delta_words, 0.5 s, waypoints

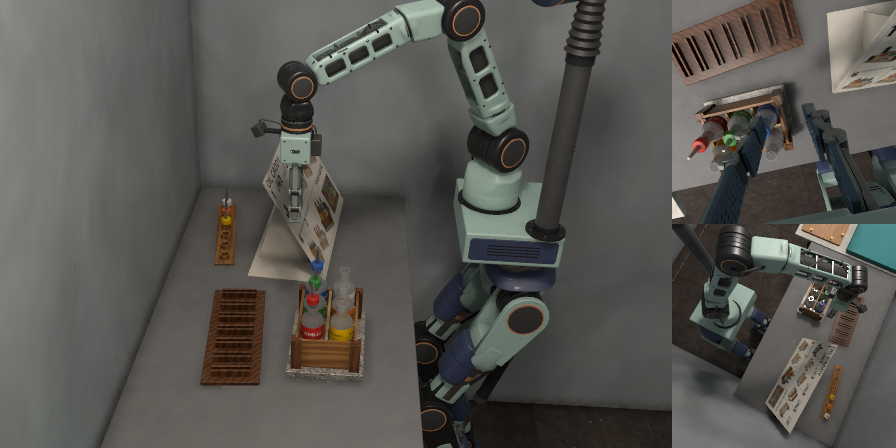R -55 827 1451, 0 100 0, 2 0 100, 46. Base. Camera 1110, 2 51 86, 100 -4 0

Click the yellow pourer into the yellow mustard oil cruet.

R left 72 up 37 away 90 cw 12 B500500500
